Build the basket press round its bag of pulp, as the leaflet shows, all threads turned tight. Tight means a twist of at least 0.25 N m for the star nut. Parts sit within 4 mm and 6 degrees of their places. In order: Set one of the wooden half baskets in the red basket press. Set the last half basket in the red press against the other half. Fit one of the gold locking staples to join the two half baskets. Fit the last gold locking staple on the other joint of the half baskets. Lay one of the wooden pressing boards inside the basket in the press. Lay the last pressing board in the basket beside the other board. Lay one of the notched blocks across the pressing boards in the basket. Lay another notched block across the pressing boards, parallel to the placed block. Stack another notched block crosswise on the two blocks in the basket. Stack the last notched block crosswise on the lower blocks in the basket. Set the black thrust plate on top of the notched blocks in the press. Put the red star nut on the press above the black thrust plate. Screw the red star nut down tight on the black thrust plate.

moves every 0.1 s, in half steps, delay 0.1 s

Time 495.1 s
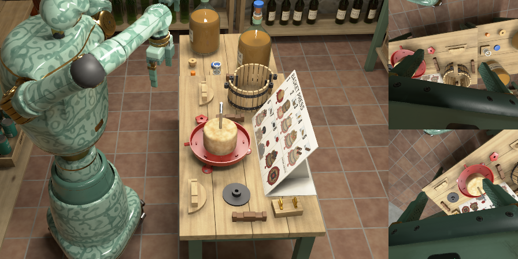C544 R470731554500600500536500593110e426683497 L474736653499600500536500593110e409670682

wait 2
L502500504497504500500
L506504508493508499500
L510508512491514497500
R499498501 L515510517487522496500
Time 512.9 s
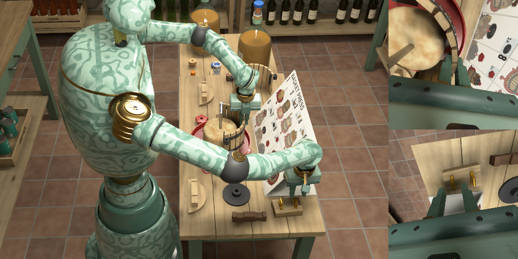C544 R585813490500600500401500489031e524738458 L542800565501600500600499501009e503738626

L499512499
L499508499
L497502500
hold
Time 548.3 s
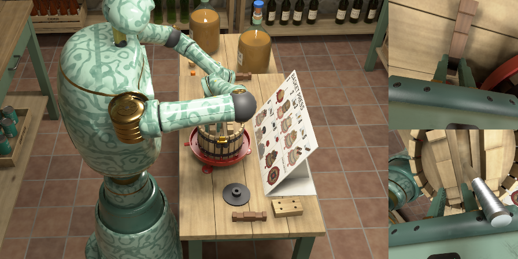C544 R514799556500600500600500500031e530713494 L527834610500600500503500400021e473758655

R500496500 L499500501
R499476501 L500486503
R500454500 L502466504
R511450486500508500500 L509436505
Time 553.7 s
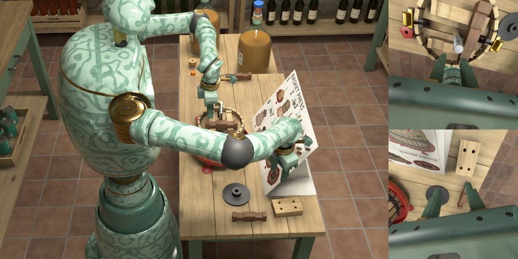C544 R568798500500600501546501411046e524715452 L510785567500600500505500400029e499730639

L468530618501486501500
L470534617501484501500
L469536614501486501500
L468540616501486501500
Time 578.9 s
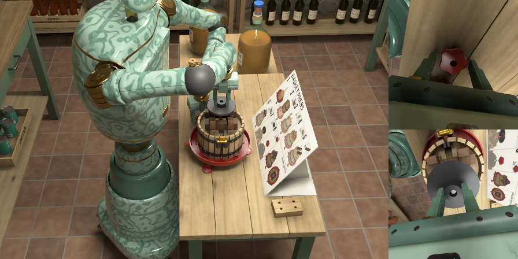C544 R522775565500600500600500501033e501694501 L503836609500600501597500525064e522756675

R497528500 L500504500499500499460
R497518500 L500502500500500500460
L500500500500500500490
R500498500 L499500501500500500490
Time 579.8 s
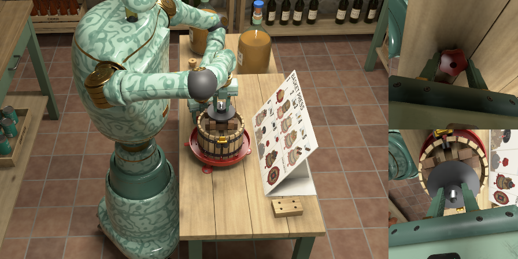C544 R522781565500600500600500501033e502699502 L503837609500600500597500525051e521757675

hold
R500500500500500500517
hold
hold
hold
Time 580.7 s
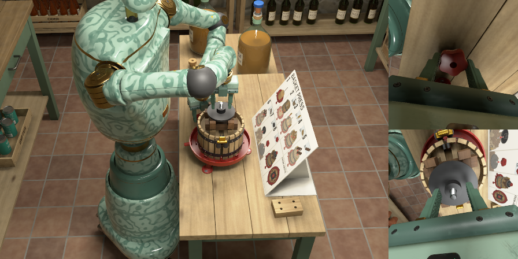C544 R522777565500600500600500501050e502697502 L504832609500600500596500528051e522756675

R487490435500508500500 L543402483500446500500
R480512410500512500500 L553402481500434500500
R474524396500514500500 L553402481500428500500
R470528395499514501500 L546398483500428500500
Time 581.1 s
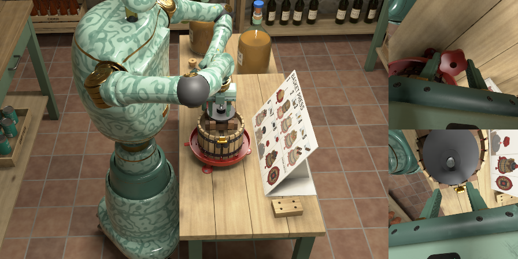C544 R519776550501600500600499494050e496694490 L513812606500600500576500565051e527746676

R469528393499514501500e442504415 L539394479500426500500
R469526393500512500500e435506420 L529396469499424499500
R468526391500514500500e427510420 L518400451499420499500
R468526391499514501500e424510429 L506412432500420500500
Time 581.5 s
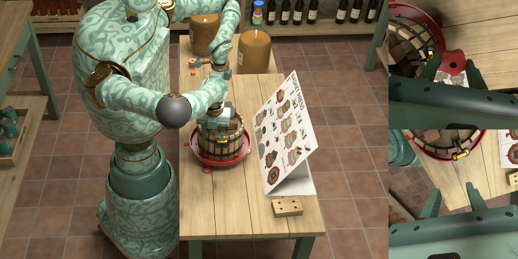C544 R512783526500600501599500484050e484696471 L521790601500600499529501596051e533731673

R470526389499514501500e420518436 L499420419500418500500
R471526390497514500500e410538432 L495426412500418500500
R473524400497512500500e412548439 L493436417499424501500
R475520416499510499500e422544457 L494452425497436500500e499404422
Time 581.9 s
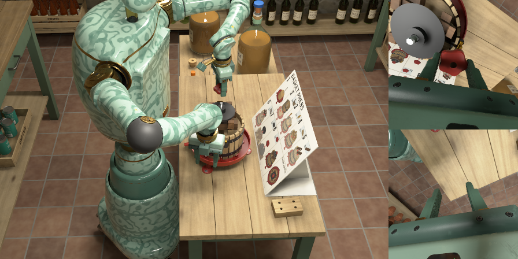C544 R506788502500600500596500473050e466702455 L521773583500600501469499595051e541714655

R478520427499510501500e430536467 L495466435497442500500e474348420
R484514435499508501500e441530478 L498478441499448499500e451334415
R486512445499506499500e454522484 L500498448499454499500e441372414
R489508465499504499500 L503508465499468499500e456426436
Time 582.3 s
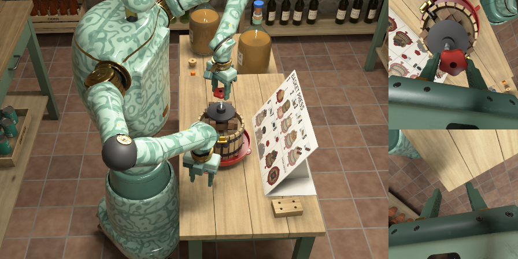C544 R502793487500600500594501467050e450710447 L520767569500600501432499573051e537686636

L504504487e481472477
R503498500 Le494492497
hold
hold
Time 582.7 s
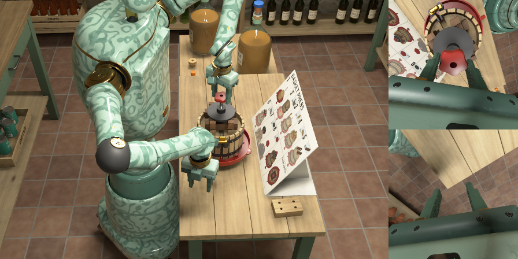C544 R501793484500600500594500466050e446712446 L521769566500600500425500566051e531677628

R497500500 L499502499500500500500
L501512501
L500516503
L499514501
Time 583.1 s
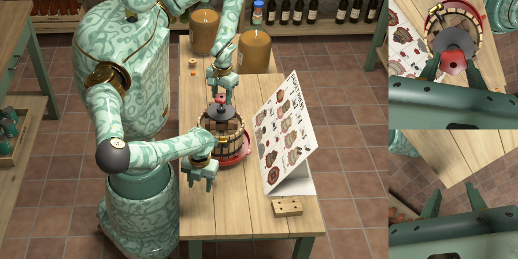C544 R501793484500600500594500466050e446712446 L521770566500600500425500566051e531677627

L499512501
L499512501e500502492
L500512500e498500490
L500510500e500502492
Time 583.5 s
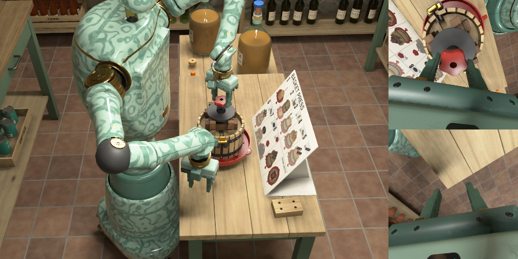C544 R501793484500600500594500466050e446711446 L521773566500600500425500566051e532679626

L499508501e500502494
L499502501
hold
hold
R500498500 L499502501500546500500
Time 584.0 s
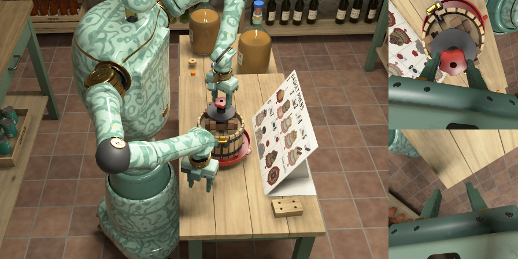C544 R501794484500600500594500466050e446711446 L521775566500600500425500566051e532679625

L499502501500594500500
L499502501500614500500
L499502501501614499500
L499502501501614499500
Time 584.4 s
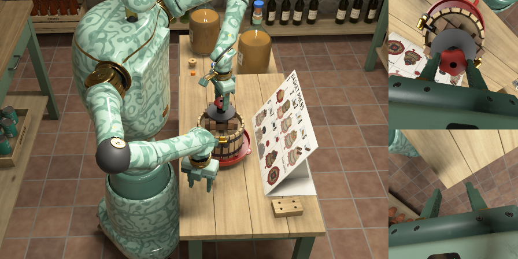C544 R501793484500600500594500466050e446711446 L521775566500600500471500596051e535685628

L500502503501612499500
L500502503501614499500
L500502503501616499500
L499502504501616499500
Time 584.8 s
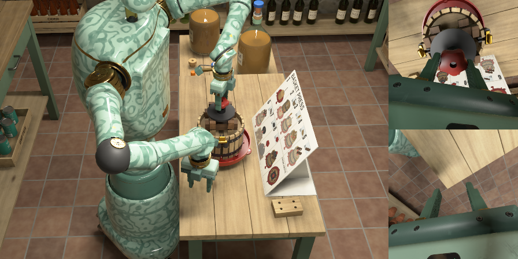C544 R501793484500600500594500466050e446711446 L521775566500600500552500585051e539694632

L499502504501614499500
L499502504501614499500e510548507
L499502504501614499500
L499502504501614499500
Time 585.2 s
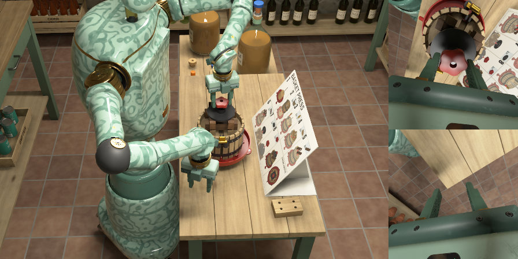C544 R501793484500600500594500466050e446711446 L521775566499600499599501516051e542703634

L499502504501614499500
L499502504500614497500
L499502504500614497500
L499502504500614497500e501548501
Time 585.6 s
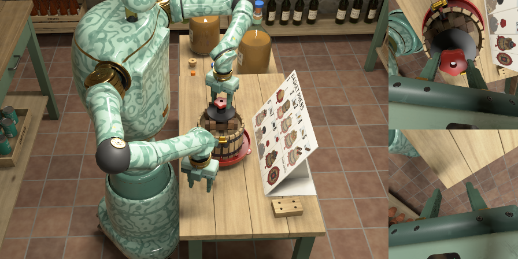C544 R501793484500600500594500466050e446711446 L521775566499600500577501436051e543712635

L499502504500614497500
L499502504500612497500
L499502504500614497500
L499502504500614500500
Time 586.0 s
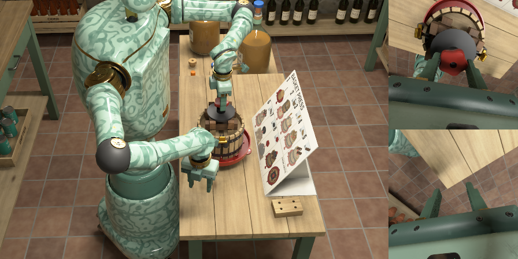C544 R501793484500600500594500466050e446711446 L521775566499600500502500400051e543721635

L499502504500616500500e496548499
L499502504500614500500
L499502504500614500500
L499502504500614500500
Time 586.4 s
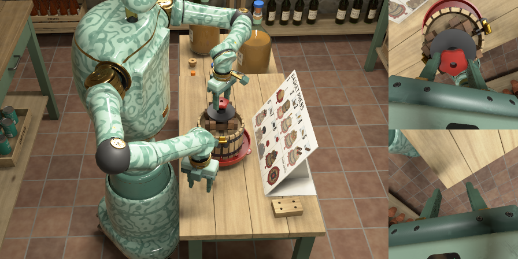C544 R501794484500600500594500466050e446712446 L521775566499600500426500432051e542729635

L499502504500612500500e489548495
L499504504501612499500
L499504504501614499500
L499504504501616499500e491526495
